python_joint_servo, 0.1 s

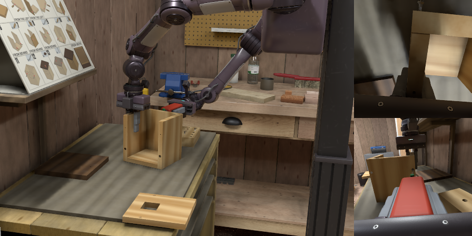R joints 32 41 -81 46 24 75 -121, 497 -201 131, 27 96 1, 96 -27 1, 42. L joints 83 -1 -126 52 -58 14 45, 562 41 123, 0 2 -100, -97 25 0, 16. Torso joints 918. Base. Camera 19 1569 595, 24 -94 -26, -97 -25 2
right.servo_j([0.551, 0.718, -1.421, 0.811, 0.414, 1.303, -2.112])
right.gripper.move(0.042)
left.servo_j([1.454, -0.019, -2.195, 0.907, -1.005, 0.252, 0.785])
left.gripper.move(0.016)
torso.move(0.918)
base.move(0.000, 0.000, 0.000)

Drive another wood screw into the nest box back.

right.servo_j([0.562, 0.714, -1.440, 0.834, 0.410, 1.275, -2.108])
right.gripper.move(0.032)
left.servo_j([1.453, -0.026, -2.185, 0.912, -0.997, 0.261, 0.784])
left.gripper.move(0.000)
